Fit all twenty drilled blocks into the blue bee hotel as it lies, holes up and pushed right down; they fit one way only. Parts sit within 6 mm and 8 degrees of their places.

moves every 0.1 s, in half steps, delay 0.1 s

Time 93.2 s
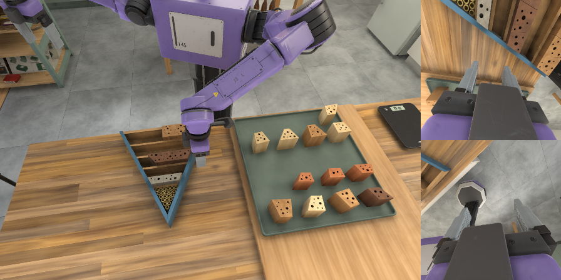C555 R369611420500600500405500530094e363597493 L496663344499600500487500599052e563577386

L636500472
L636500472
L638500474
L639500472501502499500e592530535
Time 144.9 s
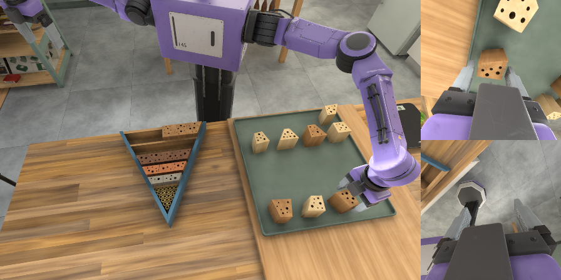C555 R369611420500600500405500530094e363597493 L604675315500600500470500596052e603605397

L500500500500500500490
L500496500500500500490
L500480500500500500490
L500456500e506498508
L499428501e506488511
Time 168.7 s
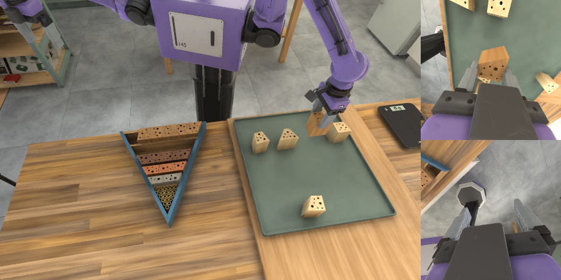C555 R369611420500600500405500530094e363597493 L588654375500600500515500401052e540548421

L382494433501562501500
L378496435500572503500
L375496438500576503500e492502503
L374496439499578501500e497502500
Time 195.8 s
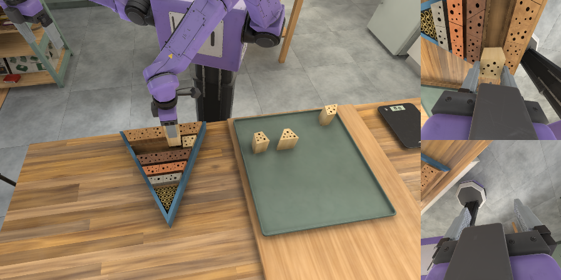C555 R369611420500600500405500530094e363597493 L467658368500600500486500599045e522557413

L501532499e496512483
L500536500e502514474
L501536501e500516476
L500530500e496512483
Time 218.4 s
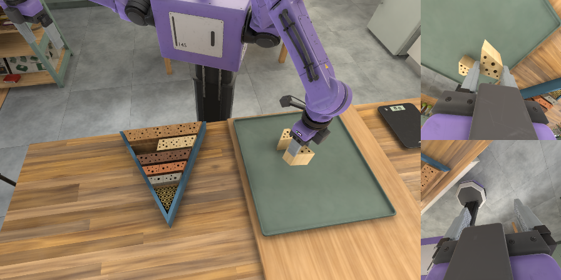C555 R369611420500600500405500530094e363597493 L560650341500600501413501451045e529557409

L374498436499570501500
L370498447499570501500
L366498457499568501500e487512488
L364500471499568501500e485510492
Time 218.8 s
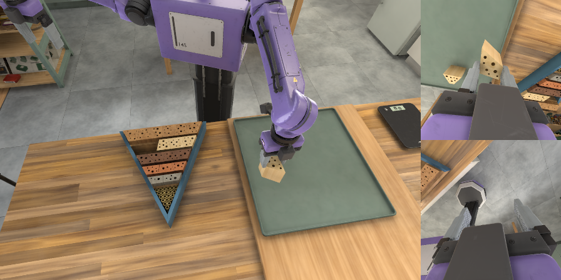C555 R369611420500600500405500530094e363597493 L537650331501600501400501491045e526560407

L362500482499568501500e493508493
L361500498499570501500e493506496
L360498508499570501500e490506499
L362498521500568503500e487504502
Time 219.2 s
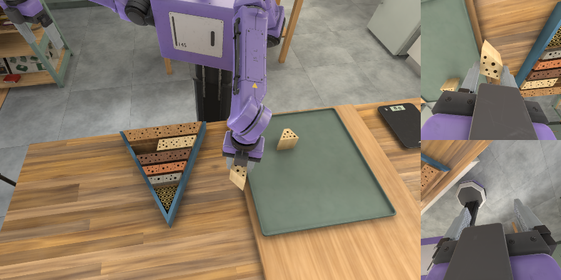C555 R369611420500600500405500530094e363597493 L513650330501600500405501532045e524561406

L365500529501568501500e493504499
L369502540501568501500e492504500
L372502548500568500500e496504499
L374502558499568501500e492504503
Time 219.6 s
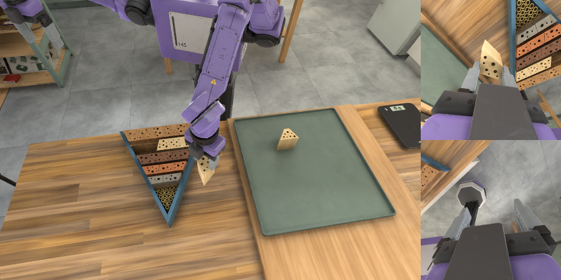C555 R369611420500600500405500530094e363597493 L490650336501600500426500568045e522562406

L378502565499568501500e493504499
L382500571500568503500e485506502
L385502576501566501500e484510499
L389504580501558501500e480512498
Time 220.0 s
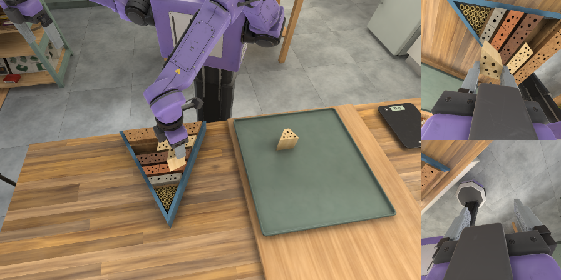C555 R369611420500600500405500530094e363597493 L469651348500600500460500592045e519563406

L393506581500550500500e481516494
L403510577500536500500e477520493
L415520569501524501500e477526490
L440528548e484526482
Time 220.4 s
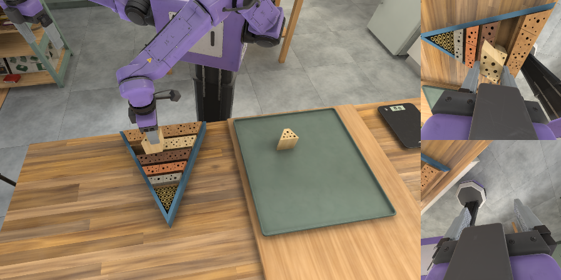C555 R369611420500600500405500530094e363597493 L451653361501600500484500599045e515566405

L465534530e492524479
L484526512e499516483
hold
hold
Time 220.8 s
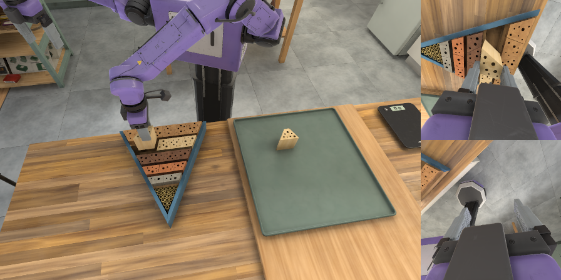C555 R369611420500600500405500530094e363597493 L446657365500600500486500599045e514570402

hold
L501500501
hold
hold
L501506499
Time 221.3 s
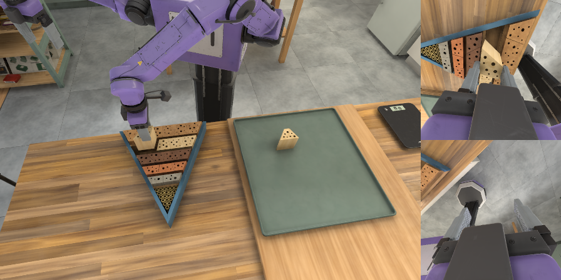C555 R369611420500600500405500530094e363597493 L446657365500600500485500599045e514570402

L503514500
L503526500
L501532501
L500536500499500501500
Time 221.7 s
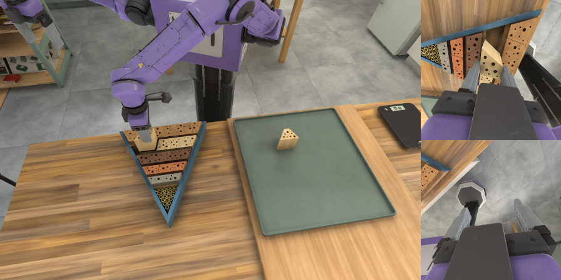C555 R369611420500600500405500530094e363597493 L447660365500600500485500599045e513571402

L500536500e498516487
L500530500e502516483
L503526500e503516481
L504528501e501514484
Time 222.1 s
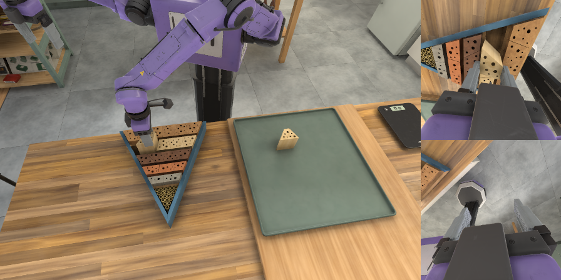C555 R369611420500600500405500530094e363597493 L447666365500600500485500599045e513573400

L507534501
L506538503
L504536501
L501532501
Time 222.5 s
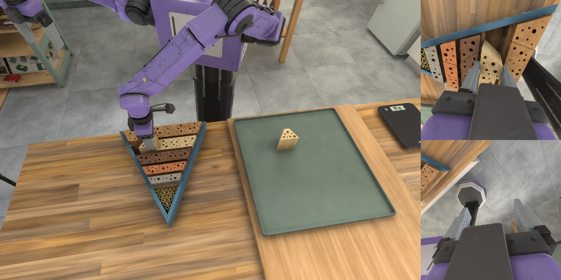C555 R369611420500600500405500530094e363597493 L448672365500600500485500599045e513576397

L501524499
L501514499
hold
L501502501
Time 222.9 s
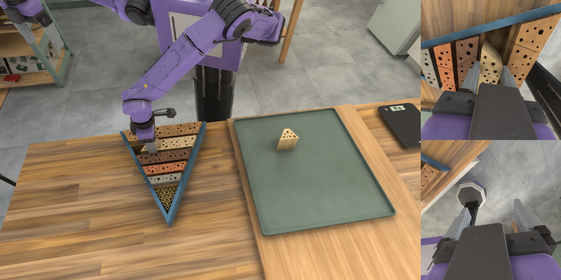C555 R369611420500600500405500530094e363597493 L448677365499600500485500599045e512578397

hold
hold
L500500500500500500510
L500500500500500500507
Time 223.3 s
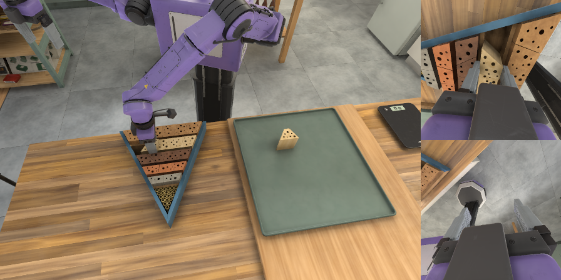C555 R369611420500600500405500530094e363597493 L448677365499600500485500599055e512577397

hold
hold
L500498500
L500490500
L500482500
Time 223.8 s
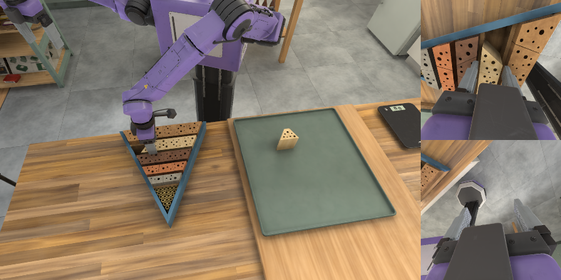C555 R369611420500600500405500530094e363597493 L448677365500600500485500599052e512577397

L500482500
L501488501500500500474
L500502500
L500514500
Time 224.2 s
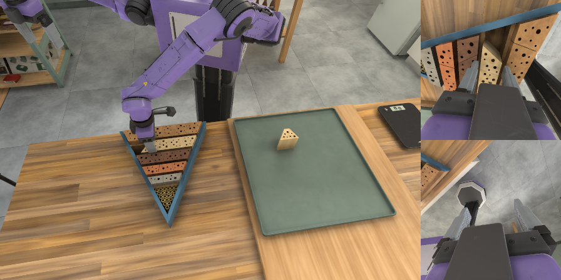C555 R369611420500600500405500530094e363597493 L448674365499600500485500599026e513576397

L501520499
L501516499
hold
L501500501
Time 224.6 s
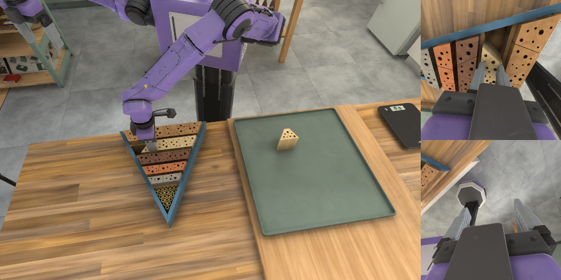C555 R369611420500600500405500530094e363597493 L448677365500600500485500599026e512578397

L501482501
L506460497500496500533
L526438480500482500500
L551428462500462500500
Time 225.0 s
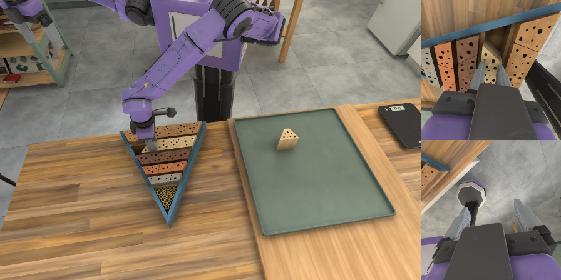C555 R369611420500600500405500530094e363597493 L448673365500600500484500599043e514574398

L581444447500438500500
L602466436501416499500
L616486435501404499500
L623494442501398499500
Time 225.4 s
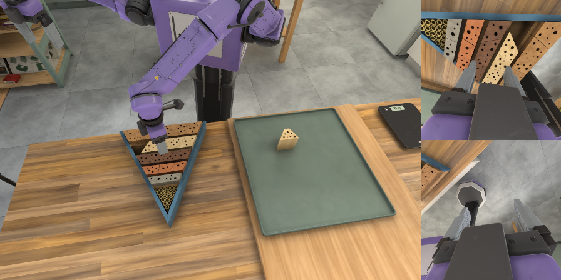C555 R369611420500600500405500530094e363597493 L462664356500600500448500585059e522567399

L628496454500398500500
L633496467500398500500
L635496480500398500500
L635498491500398500500
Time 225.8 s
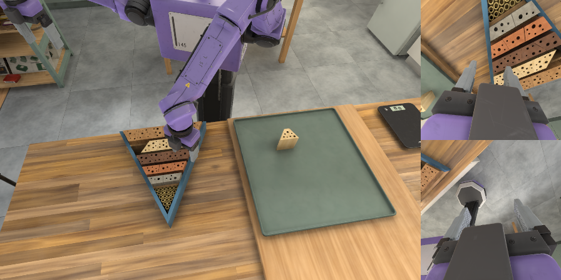C555 R369611420500600500405500530094e363597493 L485663348500600500408500539059e530561403

L636498502501398499500
L638500512501398499500
L637500522501398499500e531468537
L634502531501398499500
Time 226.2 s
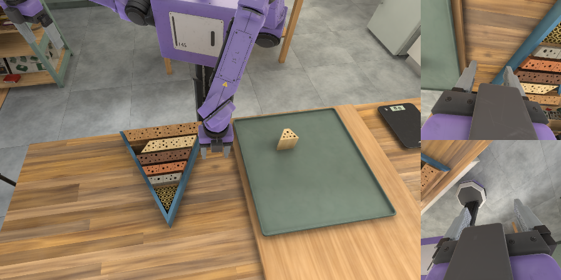C555 R369611420500600500405500530094e363597493 L505663347499600500401499485059e534556407

L632502539501398499500
L631502544501398499500
L628502549499398499500
L626502555500398497500
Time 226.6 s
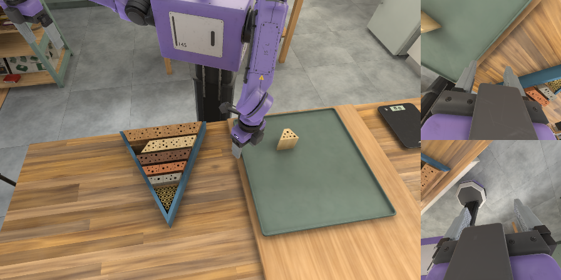C555 R369611420500600500405500530094e363597493 L532664355499600500435500424059e539550416

L623504561501398499500
L622504562501402499500
L621506567501416499500
L616508565501434499500
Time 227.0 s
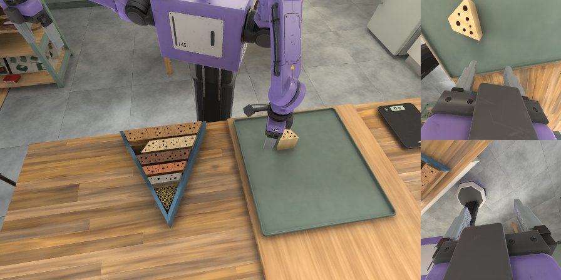C555 R369611420500600500405500530094e363597493 L553664365499600500490500400059e541548421

L593514555501460499500
L566518541
L536516522500496497500
hold
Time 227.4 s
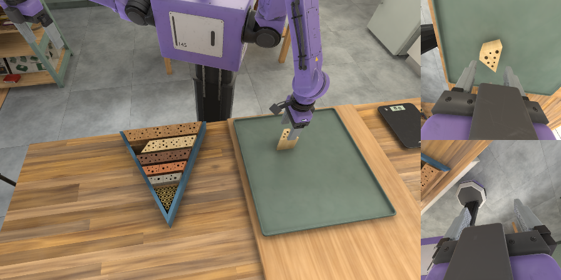C555 R369611420500600500405500530094e363597493 L569667374499600500514500401059e546547422

hold
hold
hold
L500512500
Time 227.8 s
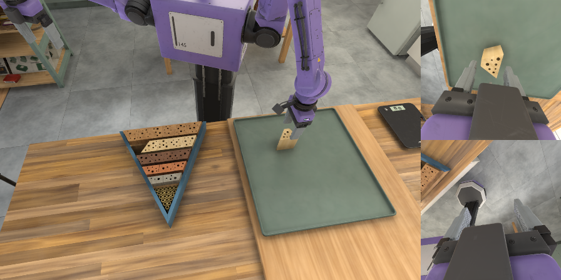C555 R369611420500600500405500530094e363597493 L570667375500600500514500401059e546547422

L500524500
L500532500
L500532500
L500522500
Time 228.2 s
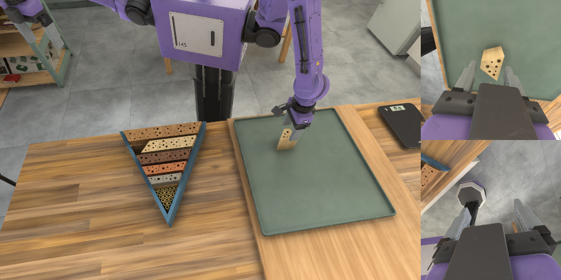C555 R369611420500600500405500530094e363597493 L570671375500600500514500401059e547549418

L500514500
hold
L500502500500500500460
L500500500500500500460
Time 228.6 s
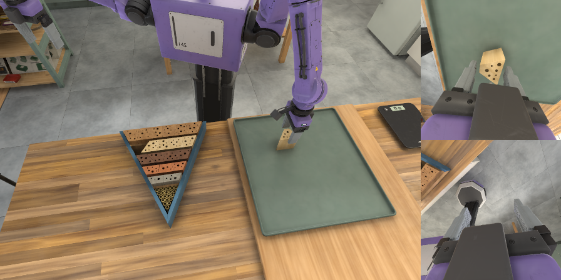C555 R369611420500600500405500530094e363597493 L570674375500600500514500401054e548549416

L500500500500500500460
L500500500500500500490
L500496500500500500490
L500480500500500500490
L500458500
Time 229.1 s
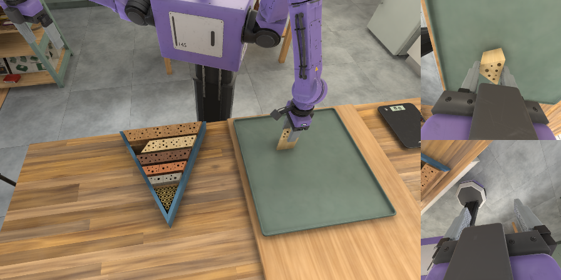C555 R369611420500600500405500530094e363597493 L570673375500600500514500401045e547549417

L500430500
L497410500e455482567
L486404495500502500500e438488565
L468410484500506500500e423500552
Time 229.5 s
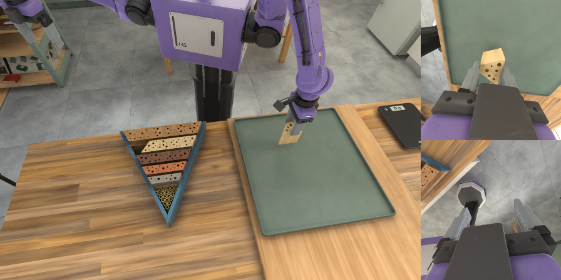C555 R369611420500600500405500530094e363597493 L569659374500600500514499401045e541546428

L436436469501522501500e432506530
L409464455501542501500
L389486447501566501500
L380494445501582501500
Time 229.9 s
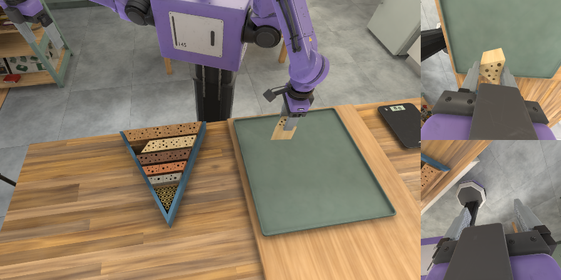C555 R369611420500600500405500530094e363597493 L555651368501600500492500400045e531547431

L376496446499592501500
L373496449499596501500
L372496454500596503500
L371498455501596501500
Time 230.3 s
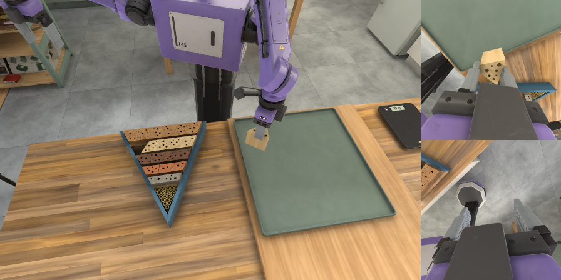C555 R369611420500600500405500530094e363597493 L534650359501600500441501420045e531548428

L369498459500596503500
L369498462500596503500
L367498468500596503500
L367498474499596501500
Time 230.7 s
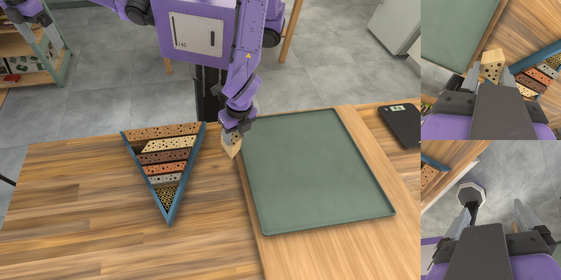C555 R369611420500600500405500530094e363597493 L512650352501600501406501465045e529550421

L365500479499598501500
L365500485500596503500
L364500492500596503500
L364500498500596503500
